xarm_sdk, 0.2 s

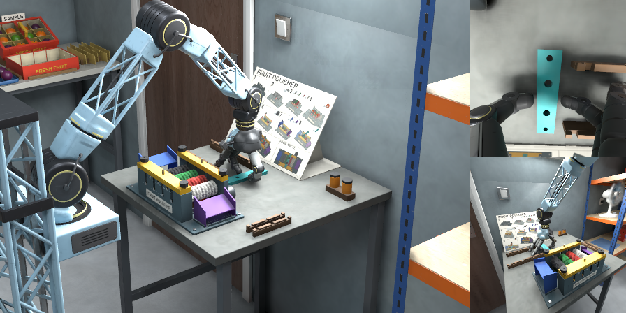R 731 16 7, 0 0 -100, 4 100 0, 45, tips 0 -35 157, 30 118 162, 0 33 160, -30 122 159. Base. Camera -761 -1801 1104, 57 72 -40, 78 -62 0
arm.set_servo_cartesian([730.5, 15.9, 7.0, 179.8, -0.1, 177.7])
arm.set_gripper_position(252)
arm.move_thumb(0.0, -35.4, 157.5)
arm.move_index(30.3, 118.3, 162.5)
arm.move_middle(0.0, 33.1, 160.3)
arm.move_ring(-30.3, 121.5, 159.3)
base.move(0.0, 0.0, 0.0)

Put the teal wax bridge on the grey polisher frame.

arm.set_servo_cartesian([730.0, 15.1, 8.8, 180.0, 0.0, 177.7])
arm.set_gripper_position(253)
arm.move_thumb(0.0, -35.7, 157.6)
arm.move_index(30.3, 123.8, 157.7)
arm.move_middle(0.0, 33.2, 160.2)
arm.move_ring(-30.3, 123.8, 157.5)
